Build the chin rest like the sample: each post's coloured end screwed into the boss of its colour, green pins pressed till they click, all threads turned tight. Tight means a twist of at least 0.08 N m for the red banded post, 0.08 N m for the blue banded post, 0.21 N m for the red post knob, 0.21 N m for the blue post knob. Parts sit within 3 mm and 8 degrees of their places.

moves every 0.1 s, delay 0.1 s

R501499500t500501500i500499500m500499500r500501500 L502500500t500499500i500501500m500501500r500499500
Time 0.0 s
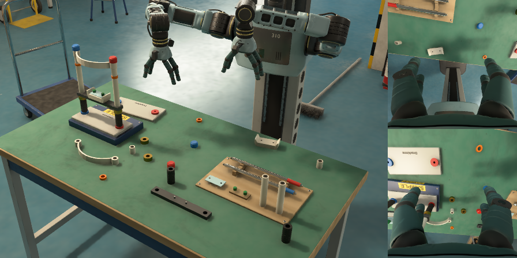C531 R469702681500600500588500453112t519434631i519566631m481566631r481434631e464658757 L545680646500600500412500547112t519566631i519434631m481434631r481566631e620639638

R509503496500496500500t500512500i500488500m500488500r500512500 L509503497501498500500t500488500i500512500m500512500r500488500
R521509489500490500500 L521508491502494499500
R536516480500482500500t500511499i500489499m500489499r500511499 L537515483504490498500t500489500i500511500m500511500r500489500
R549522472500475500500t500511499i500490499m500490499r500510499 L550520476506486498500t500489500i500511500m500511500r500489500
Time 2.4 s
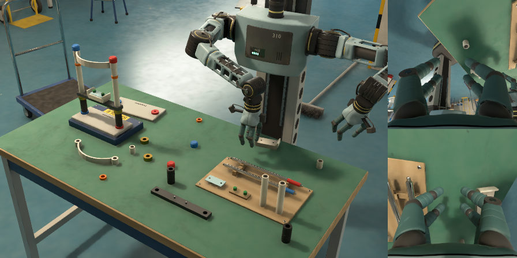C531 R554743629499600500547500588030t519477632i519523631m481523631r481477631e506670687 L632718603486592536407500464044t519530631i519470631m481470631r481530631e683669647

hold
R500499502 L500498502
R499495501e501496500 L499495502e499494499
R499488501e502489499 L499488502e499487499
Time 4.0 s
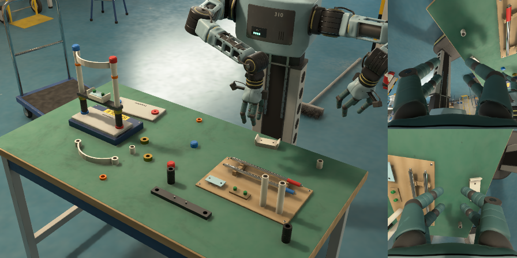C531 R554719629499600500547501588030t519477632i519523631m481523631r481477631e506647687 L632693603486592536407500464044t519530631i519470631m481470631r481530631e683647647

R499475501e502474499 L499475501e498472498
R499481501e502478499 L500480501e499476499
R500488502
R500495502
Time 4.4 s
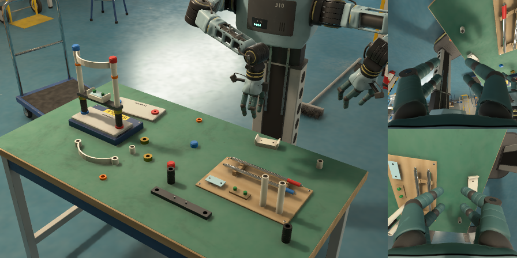C531 R554711629500600500547500588030t519477632i519523631m481523631r481477631e506638687 L632686603486592536407500464044t519530631i519470631m481470631r481530631e683638647

hold
hold
hold
L499498502 B505506497
B512515493
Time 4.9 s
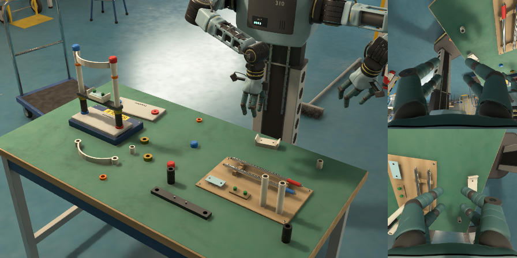C531 R554711629499600500547500588030t519477632i519523631m481523631r481477631e506637687 L632685603486592536407500464044t519530631i519470631m481470631r481530631e683636647

B521526488
B529534485
B536542481
B540546479
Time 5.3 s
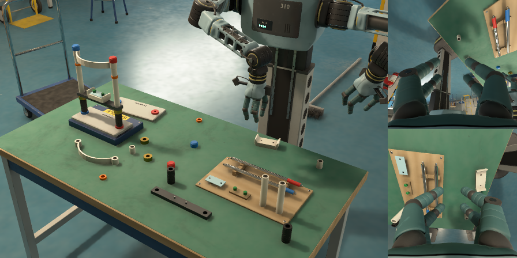C531 R555711617500600500550501586030t519477632i519523631m481523631r481477631e510637677 L633685587487592537405500468044t519530631i519470631m481470631r481530631e685636632

B541548478
B540546479
B537543480
B532537483
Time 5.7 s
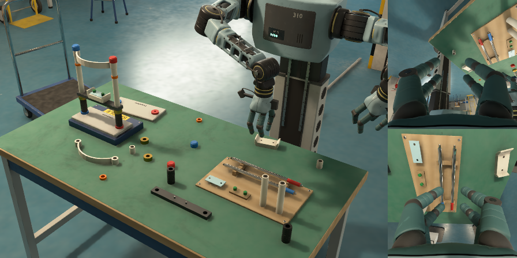C531 R557711593499600500556500583030t519477632i519523631m481523631r481477631e515637658 L633685559489592538404500474044t519530631i519470631m481470631r481530631e687636602

B525530486
B516520491
B507510496
hold
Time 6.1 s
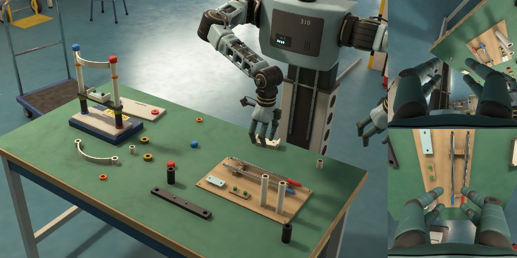C531 R557711581499600500559500581030t519477632i519523631m481523631r481477631e517637646 L631686544491592538403500477044t519530631i519470631m481470631r481530631e688636582

hold
hold
hold
hold
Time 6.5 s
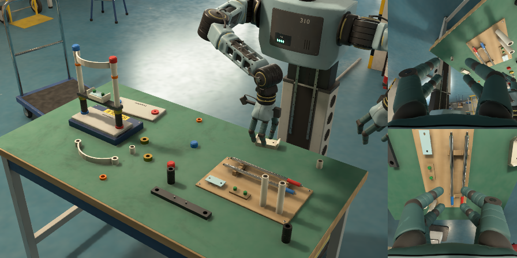C531 R557710582499600500559501581030t519477632i519523631m481523631r481477631e518637645 L631685545491592538403500477044t519530631i519470631m481470631r481530631e688636581

hold
hold
hold
R499516502
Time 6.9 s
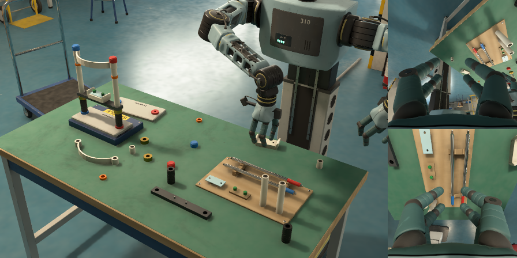C531 R557711581499600500559500581030t519477632i519523631m481523631r481477631e518637645 L632685544491592538403500477044t519530631i519470631m481470631r481530631e688636581

R499534502
R498555502
R498566502e511536497
R498564503e514535496
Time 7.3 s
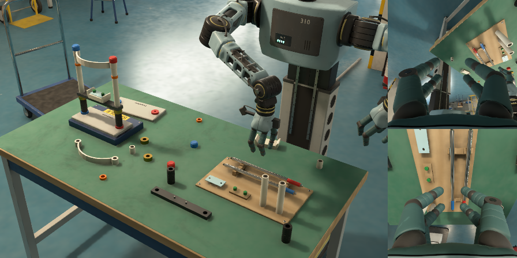C531 R557722581499600500559500581030t519477632i519523631m481523631r481477631e519642644 L632685544491592538403500477044t519530631i519470631m481470631r481530631e688636581

R499552503499500499500
R500533502
R500516502
hold
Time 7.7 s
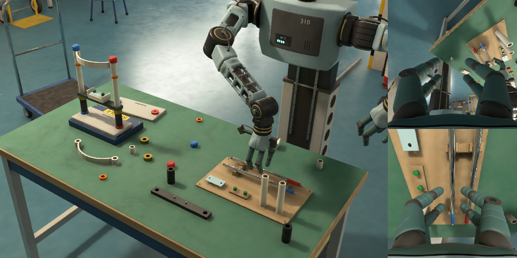C531 R557739582500600500559500581030t519477632i519523631m481523631r481477631e522652644 L631685544491592538403500477044t519530631i519470631m481470631r481530631e688636581

hold
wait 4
R499498502
hold
hold
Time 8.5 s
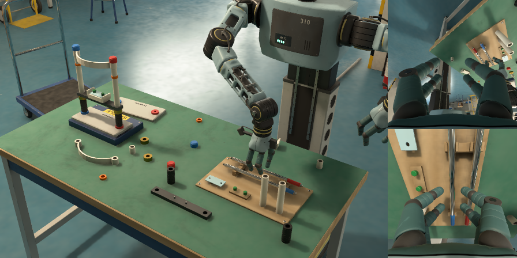C531 R556739582500600500559500581030t519477632i519523631m481523631r481477631e522653644 L631685544491592538403500477044t519530631i519470631m481470631r481530631e688636581

R500499502
hold
hold
R500512502t500503499i500496499m500496499r500504499
R500525502501500501500t500508498i500489497m500489497r500511497
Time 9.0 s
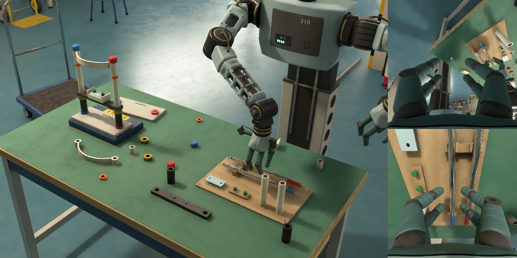C531 R556739582500600500559500581030t519477632i519523631m481523631r481477631e522653644 L631685544491592538403500477044t519530631i519470631m481470631r481530631e688636581

R500533502t500504499i500495499m500495499r500505499
R500532501t500508498i500489497m500489497r500511497
R500522501t500498501i500503502m500503502r500497502
R500512502i500504502m500504502r500496502
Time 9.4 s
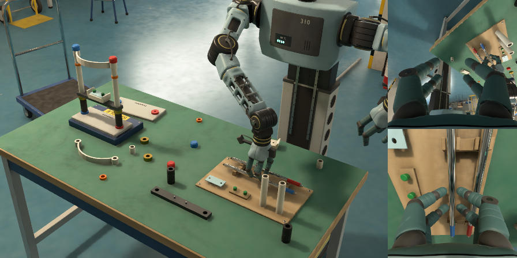C531 R556749582500600501559499581013t519484630i519514629m481514629r481486629e526659643 L632685544491592538403500477044t519530631i519470631m481470631r481530631e688636581

R500504502499500500500i500506502m500506502r500494502
hold
hold
hold
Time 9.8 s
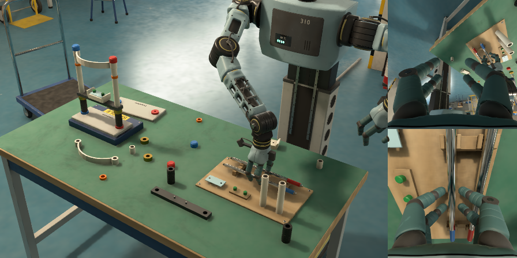C531 R556751582500600500559500581022t519480631i519519631m481519631r481481631e527661644 L631685544491592538403500477044t519530631i519470631m481470631r481530631e688636581

Rt500505500i500495500m500495500r500505500
hold
R500499501t500505500i500495500m500495500r500505500
Rt500505500i500495500m500495500r500505500
Rt500505498i500493497m500493497r500508497
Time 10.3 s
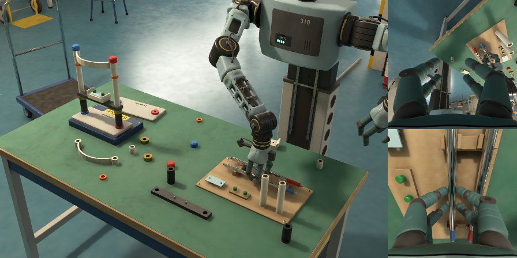C531 R556751582500600500559500581013t519485631i519514631m481514631r481485631e527661644 L631685544491592538403500477044t519530631i519470631m481470631r481530631e688636581

Rt500513494i500481491m500481491r500520491
Rt500519490i500471483m500471483r500529483
Rt500517492i500474486m500474486r500526486
Rt500515492i500475486m500475486r500525486
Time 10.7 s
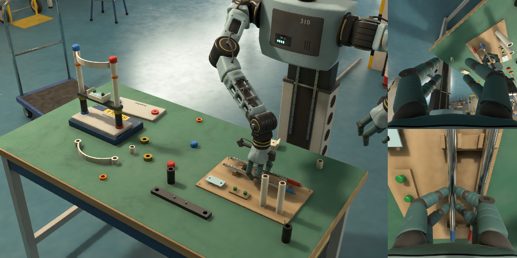C531 R556751582500600500559500581007t519488630i519512630m481512630r481488630e528661644 L631685544491592538403500477044t519530631i519470631m481470631r481530631e688636581

hold
Rt500515493
Rt500516492i500474485m500474485r500526485
Rt500517492i500473484m500473484r500527484
hold
R499491502
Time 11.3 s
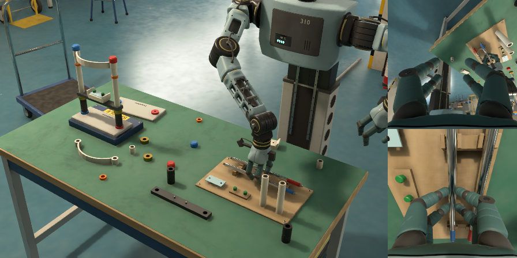C531 R556751582500600500559500581007t519488630i519512630m481512630r481488630e528661644 L631685544491592538403500477044t519530631i519470631m481470631r481530631e688636581

R498477503e491484499
R490466511502500502500e481473501
R476462525504501506500
R462465539507501510500
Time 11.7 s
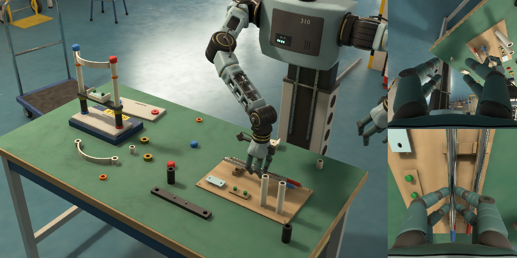C531 R555744583498600501559500581007t519488630i519512630m481512630r481488630e524657644 L632685544491592538403500477044t519530631i519470631m481470631r481530631e688636581

R452470550509501513500
R446475555511501514500e464469520
R444477558512502515500e468470520
R444478558512502515500e472472521
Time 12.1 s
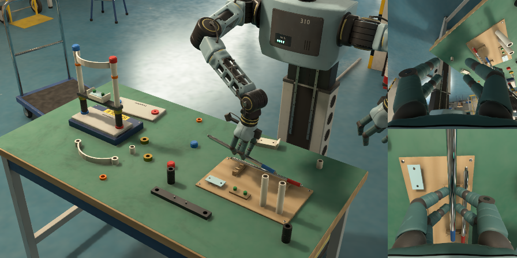C531 R540735599485598510560501580007t519488630i519512630m481512630r481488630e512646649 L631685544491592538403500477044t519530631i519470631m481470631r481530631e688636581

R444479559512502515500e473476523
R443479559512502515500e475476525
R443479559513502515500e476479527
R443479559513502515500e474488532
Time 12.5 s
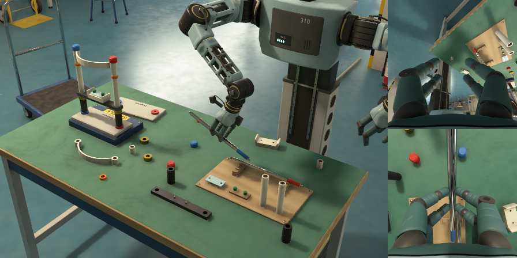C531 R521728618470593523561501579007t519488630i519512630m481512630r481488630e502636657 L631685544491592538403500477044t519530631i519470631m481470631r481530631e688636581

R443479558513502515500e471500538
R443480558512501515500e472501541
R443481558512501515500e477496539
R443482559512501515500i500472484m500472483r500528484e482490537
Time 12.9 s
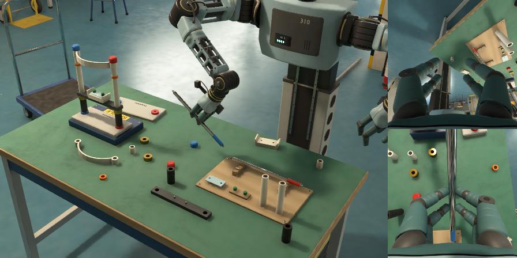C531 R503721637456583535563500578007t519488630i519512630m481512630r481488630e493634669 L631685544491592538403500477044t519530631i519470631m481470631r481530631e688636581

R443484560513502515500e485491536
R443486560513502515500e484500542
R442489560513502515500e485505544
R442491560513502516500e486512547
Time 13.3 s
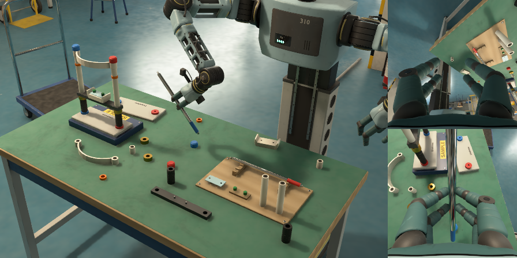C531 R484716656444569546564500577007t519488630i519512630m481512630r481488630e487631683 L632685544491592538403500477044t519530631i519470631m481470631r481530631e688636581

R442493560513502516500e488516551
R442494560512501515500e492522553
R442495561512501515500e495524558
R442496561513501515500e500527557 Le499500499
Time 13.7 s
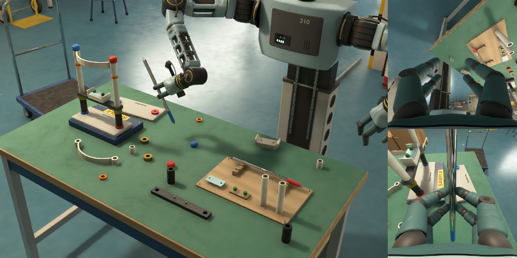C531 R465714676436553555565500576007t519488630i519512630m481512630r481488630e483635700 L631685545491592538403500477044t519530631i519470631m481470631r481530631e688636581

R442496562513502515500e505527555
R442496562513502515500e508524549
R441495562513502515500e510521543
R441495562513501515500e510517534
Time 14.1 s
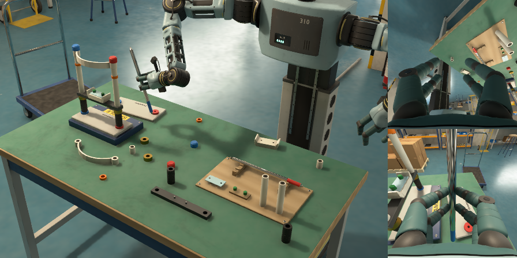C531 R446712695430534563567500574007t519488630i519512630m481512630r481488630e484644718 L631685545491592538403500477044t519530631i519470631m481470631r481530631e688636581

R441495563513501515500e509511527
R443495562513501515500
R445496559513501514500
R454502549511500512500
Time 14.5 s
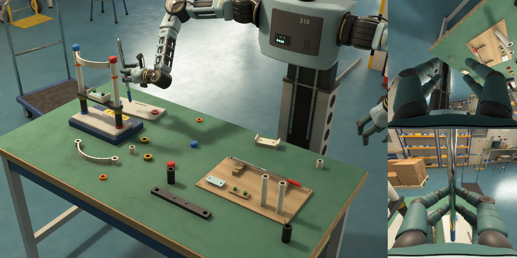C531 R427711716428513568569500573007t519488630i519512630m481512630r481488630e486648728 L631685545491592538403500477044t519530631i519470631m481470631r481530631e688636581

R467512535508500508500
R481516521504499505500
R492512510
R498506505
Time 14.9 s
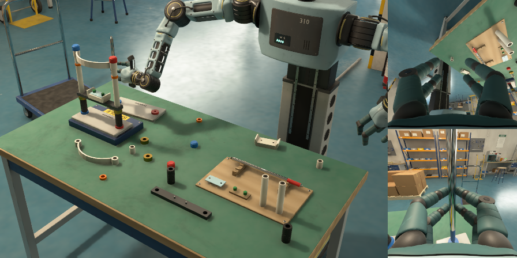C531 R416714727427501569569500573007t519488630i519512630m481512630r481488630e486652725 L631685545491592538403500477044t519530631i519470631m481470631r481530631e688636581

hold
hold
hold
hold
hold
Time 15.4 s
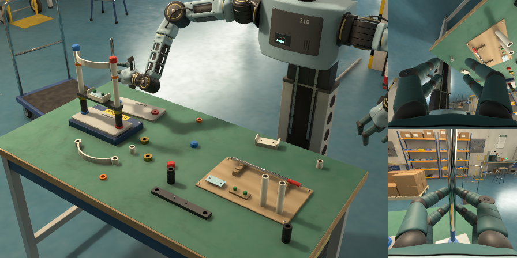C531 R416715727427501568568500573007t519488630i519512630m481512630r481488630e486653724 L631685545491592538403500477044t519530631i519470631m481470631r481530631e688636581

R501499500
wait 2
R502501500
R502503499
R503505499501500500500
R502506499
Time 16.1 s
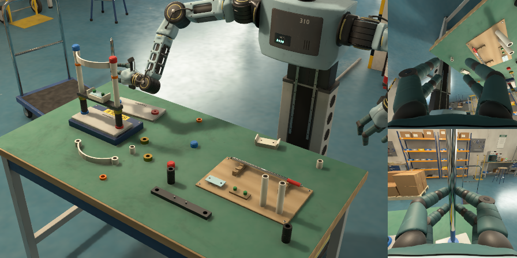C531 R416716727427500568568500573007t519488630i519512630m481512630r481488630e486653723 L631685545491592538403500477044t519530631i519470631m481470631r481530631e688636581

R502506499
R502506500
R501506500
R501507500t500516493i500472483
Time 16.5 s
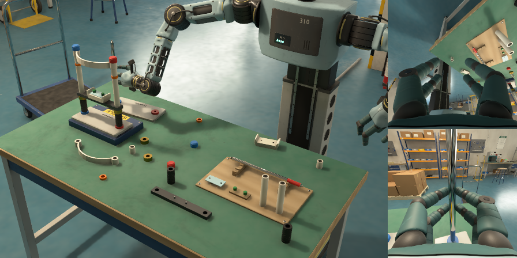C531 R416718727427500568568500573007t519488630i519512630m481512630r481488630e486655722 L631685545491592538403500477044t519530631i519470631m481470631r481530631e688636581

R501507500
R501499500
hold
hold
